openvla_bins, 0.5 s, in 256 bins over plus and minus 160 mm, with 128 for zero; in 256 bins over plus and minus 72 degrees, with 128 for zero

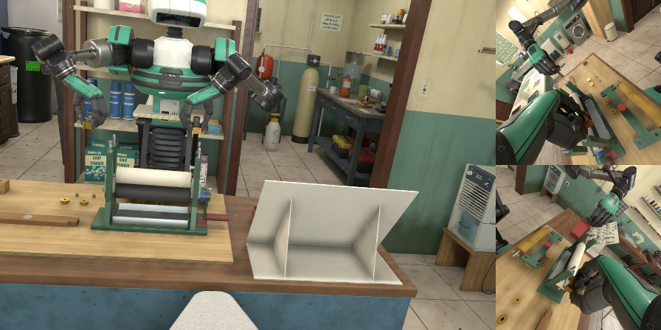R -456 -125 1220, -12 95 30, 99 9 14, 22, tips 16 32 123, 20 68 125, 4 68 125, -13 65 121, -27 67 109. L -159 -118 1301, -13 94 31, 98 9 15, 21, tips 16 -30 124, 22 -67 125, 4 -66 124, -12 -63 122, -27 -64 109. Base. Camera 630, 12 -94 -31

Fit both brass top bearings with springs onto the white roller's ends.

173 149 124 128 128 128 19 128 128 128 128 128 128 128 128 128 128 128 128 128 128 128 139 156 93 128 128 128 17 127 128 128 128 129 128 128 128 128 128 128 128 128 128 128 128 128 128
